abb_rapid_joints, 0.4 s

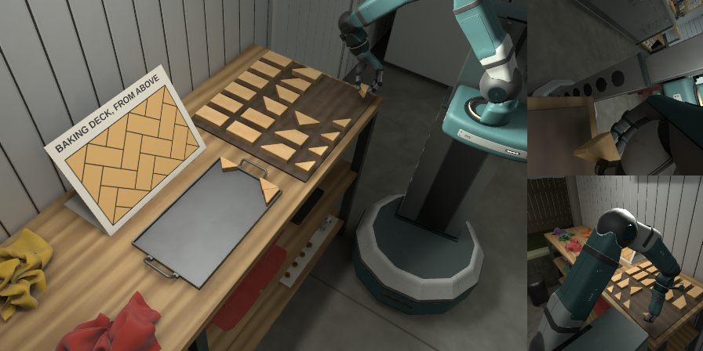R joints 95 34 102 78 142, 37 -391 77, 37 2 -93, -42 90 -14, 22, tips 15 26 124, 21 66 125, 4 59 125. Torso joints 639. Base. Camera 1367 -126 1114, -59 -28 -76, -46 89 3
MoveAbsJ [94.6,34.0,102.5,77.7,142.3], vmax, fine, tool0;
g_MoveTo 21.6;
Set_thumb [15.4,26.1,123.9];
Set_index [21.1,65.9,125.2];
Set_middle [3.9,59.4,125.0];
Set_torso [639.1];
Set_base [0.0,0.0,0.0];

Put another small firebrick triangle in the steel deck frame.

MoveAbsJ [87.0,32.0,103.1,69.4,119.4], vmax, fine, tool0;
g_MoveTo 6.8;
Set_thumb [16.1,37.6,121.3];
Set_index [20.8,58.0,123.1];
Set_middle [4.3,55.1,123.3];
Set_base [-0.2,0.0,0.0];
